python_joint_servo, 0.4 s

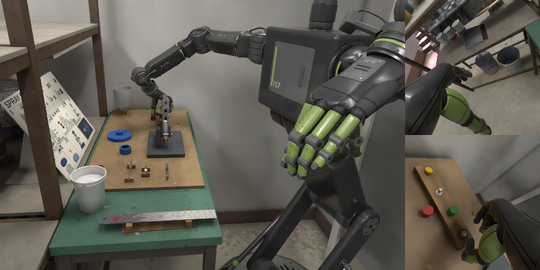R joints 92 75 -123 76 -91 95 -15, 294 -592 63, 0 1 -100, -97 -26 0, 18, tips 17 24 106, 17 70 107, 6 44 73, -10 40 65, -21 39 59. L joints 53 111 -31 130 98 -67 30, 333 385 352, 0 0 -100, -100 0 0, 96, tips 15 12 123, 21 -106 124, 4 -106 125, -13 -107 122, -28 -104 102. Torso joints 454. Base. Camera 637 653 534, -37 -84 -40, -92 39 4
right.servo_j([1.603, 1.312, -2.154, 1.318, -1.584, 1.663, -0.269])
right.gripper.move(0.018)
right.move_thumb(0.017, 0.024, 0.106)
right.move_index(0.017, 0.070, 0.107)
right.move_middle(0.006, 0.044, 0.073)
right.move_ring(-0.010, 0.040, 0.065)
right.move_little(-0.021, 0.039, 0.059)
left.servo_j([0.929, 1.941, -0.535, 2.270, 1.710, -1.171, 0.521])
left.gripper.move(0.096)
left.move_thumb(0.015, 0.012, 0.123)
left.move_index(0.021, -0.106, 0.124)
left.move_middle(0.004, -0.106, 0.125)
left.move_ring(-0.013, -0.107, 0.122)
left.move_little(-0.028, -0.104, 0.102)
torso.move(0.454)
base.move(0.000, 0.000, 0.000)

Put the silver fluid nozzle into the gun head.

right.servo_j([1.578, 1.299, -2.156, 1.301, -1.576, 1.638, -0.272])
right.gripper.move(0.016)
right.move_thumb(0.017, 0.024, 0.107)
right.move_index(0.017, 0.070, 0.108)
right.move_middle(0.006, 0.044, 0.074)
right.move_ring(-0.010, 0.040, 0.066)
right.move_little(-0.022, 0.039, 0.060)
